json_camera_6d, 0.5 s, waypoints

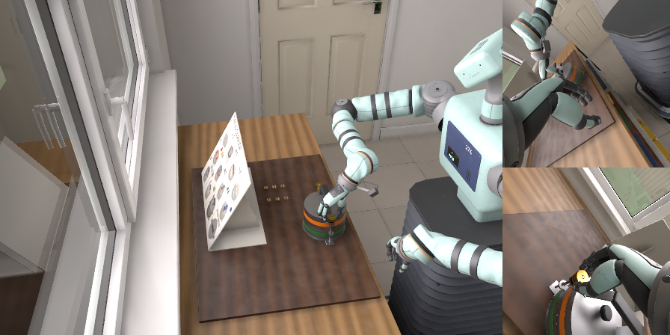R 251 156 1472, 5 79 61, -95 23 -22, 23, tips 12 21 105, 20 57 105, 5 56 105. L 394 257 1268, 4 79 61, 23 59 -78, 30, tips 13 -18 105, 20 -60 105, 5 -61 105. Base. Camera 1954, -4 -79 -61
{"right": {"position": [0.251, 0.156, 1.472], "rotation": [0.312, 0.571, -0.759, -0.949, 0.231, -0.216], "gripper": 0.023, "thumb": [0.012, 0.021, 0.105], "index": [0.020, 0.057, 0.105], "middle": [0.005, 0.056, 0.105]}, "left": {"position": [0.394, 0.257, 1.268], "rotation": [0.973, -0.170, 0.156, 0.227, 0.586, -0.778], "gripper": 0.030, "thumb": [0.013, -0.018, 0.105], "index": [0.020, -0.060, 0.105], "middle": [0.005, -0.061, 0.105]}, "base": [0.000, 0.000, 0.000]}

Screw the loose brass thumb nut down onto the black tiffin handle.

{"right": {"position": [0.250, 0.154, 1.473], "rotation": [0.988, 0.058, -0.140, -0.146, 0.611, -0.778], "gripper": 0.029, "thumb": [0.012, 0.018, 0.105], "index": [0.020, 0.060, 0.105], "middle": [0.005, 0.059, 0.105]}, "left": {"position": [0.394, 0.257, 1.267], "rotation": [0.973, -0.170, 0.156, 0.227, 0.585, -0.779], "gripper": 0.030, "thumb": [0.013, -0.018, 0.105], "index": [0.020, -0.060, 0.105], "middle": [0.005, -0.061, 0.105]}, "base": [0.000, 0.000, 0.000]}
